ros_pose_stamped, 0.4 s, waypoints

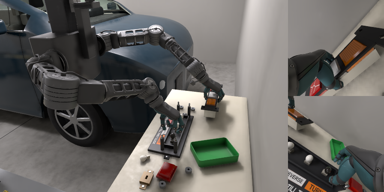R 566 -115 954, 1 0 -100, 100 0 1, 48, tips 15 15 125, 24 78 125, 6 78 125, -10 40 66. L 708 279 924, 1 26 -96, -100 1 -1, 52, tips 15 -12 125, 24 -79 125, 7 -80 125, -11 -43 56. Base. Camera 770 -866 1517, -36 82 -45, 93 37 -6
right_pose: {position: {x: 0.5665, y: -0.1150, z: 0.9536}, orientation: {x: 0.708, y: 0.707, z: 0.003, w: 0.006}}
right_gripper: {position: 0.0479}
right_thumb: {thumb_x: 0.0149, thumb_y: 0.0152, thumb_z: 0.1246}
right_index: {index_x: 0.0243, index_y: 0.0782, index_z: 0.1253}
right_middle: {middle_x: 0.0065, middle_y: 0.0779, middle_z: 0.1250}
right_ring: {ring_x: -0.0098, ring_y: 0.0401, ring_z: 0.0656}
left_pose: {position: {x: 0.7075, y: 0.2788, z: 0.9244}, orientation: {x: -0.699, y: 0.703, z: 0.092, w: 0.097}}
left_gripper: {position: 0.0521}
left_thumb: {thumb_x: 0.0153, thumb_y: -0.0124, thumb_z: 0.1245}
left_index: {index_x: 0.0240, index_y: -0.0795, index_z: 0.1255}
left_middle: {middle_x: 0.0067, middle_y: -0.0795, middle_z: 0.1253}
left_ring: {ring_x: -0.0108, ring_y: -0.0434, ring_z: 0.0560}
base: {forward: 0.0000, left: 0.0000, turn_left: 0.000}

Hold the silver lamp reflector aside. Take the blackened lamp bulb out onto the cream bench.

right_pose: {position: {x: 0.5677, y: -0.1085, z: 0.9370}, orientation: {x: 0.708, y: 0.707, z: 0.003, w: 0.006}}
right_gripper: {position: 0.0371}
right_thumb: {thumb_x: 0.0149, thumb_y: 0.0212, thumb_z: 0.1246}
right_index: {index_x: 0.0233, index_y: 0.0733, index_z: 0.1253}
right_middle: {middle_x: 0.0065, middle_y: 0.0729, middle_z: 0.1250}
right_ring: {ring_x: -0.0098, ring_y: 0.0403, ring_z: 0.0653}
left_pose: {position: {x: 0.7083, y: 0.2786, z: 0.9261}, orientation: {x: -0.702, y: 0.700, z: 0.094, w: 0.095}}
left_gripper: {position: 0.0376}
left_thumb: {thumb_x: 0.0172, thumb_y: -0.0412, thumb_z: 0.1186}
left_index: {index_x: 0.0228, index_y: -0.0641, index_z: 0.1224}
left_middle: {middle_x: 0.0056, middle_y: -0.0652, middle_z: 0.1213}
base: {forward: -0.0005, left: 0.0000, turn_left: 0.000}
